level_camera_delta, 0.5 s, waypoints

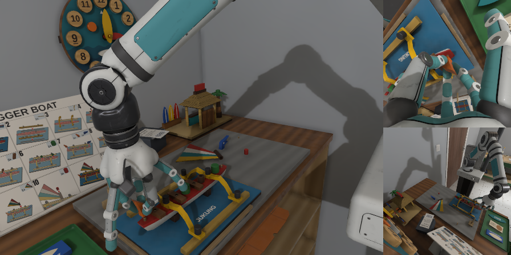R -120 319 428, 7 99 9, -75 0 67, 8, tips 0 -13 146, 90 -29 145, 7 10 146, -7 10 146, -90 -29 145. Base. Camera 432, -2 35 94, 100 6 0

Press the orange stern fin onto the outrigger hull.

R500514499499500499492t500515490i500500500m493488492r507487491l500500500
